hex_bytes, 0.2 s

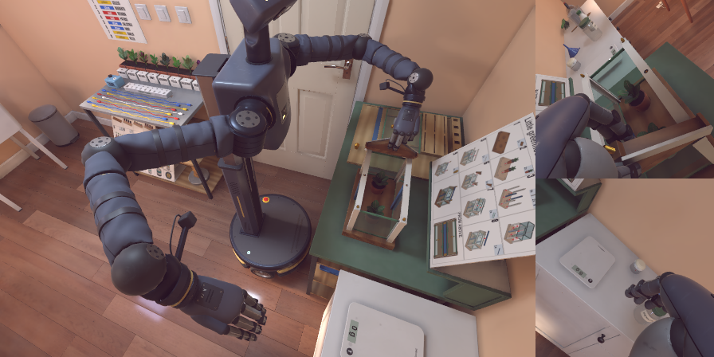R -113 554 111, 0 100 0, 96 0 -26, 96, tips 15 -12 123, 21 106 124, 4 106 125, -13 107 122, -28 104 102. L 405 685 665, 0 100 -3, 40 3 92, 13, tips 15 -32 124, 23 -61 126, 6 -61 125, -10 -43 56, -22 -42 51. Base. Camera 913, -6 79 61, 100 8 0

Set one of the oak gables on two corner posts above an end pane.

8008008008008008000008008008008008008008008008008008008008008008008007FF80A800800800FFF7EF85681A8077CE8098037D080F800800800800800800800800800
